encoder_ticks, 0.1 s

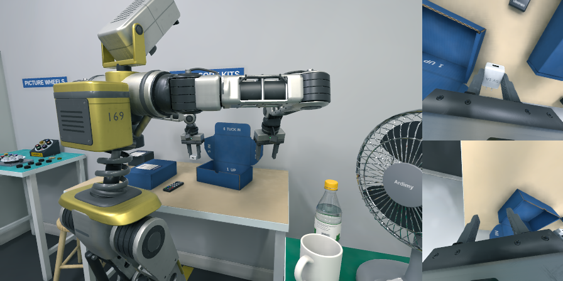R joints 93 67 -106 104 86 -56 -1, 484 -294 167, 30 19 -93, -62 78 -4, 60. L joints 78 24 -93 80 72 -76 68, 531 95 111, 17 0 -98, -15 99 -2, 37. Torso joints 430. Base. Camera -439 -567 415, 85 49 -19, 50 -87 -1
3111,2808,841,3230,3031,1409,2034,60,2939,2316,993,2956,2866,1186,2817,37,430,0,0,2048

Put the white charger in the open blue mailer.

3111,2808,841,3230,3031,1409,2034,60,2945,2208,981,2890,2867,1174,2894,33,430,0,0,2048
